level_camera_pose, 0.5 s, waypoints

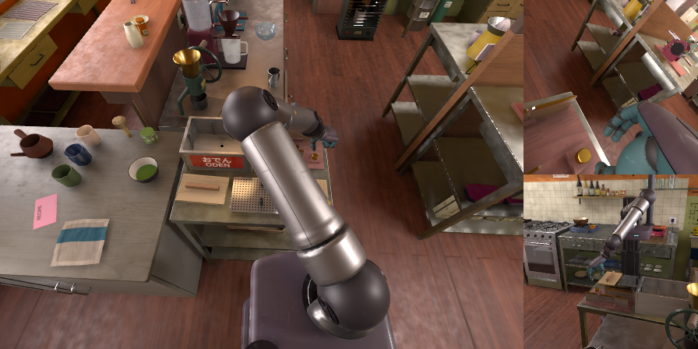R 228 750 596, 0 100 0, 89 0 46, 35, tips 15 22 124, 24 72 125, 6 72 125, -10 40 66, -22 39 60. Camera 851, 0 85 53, 100 0 0
R557688399500600500589500546035t500500500i500500500m500500500r500500500l500500500

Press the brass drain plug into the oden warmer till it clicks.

R556705400500600500589500546035r500500499l501500499
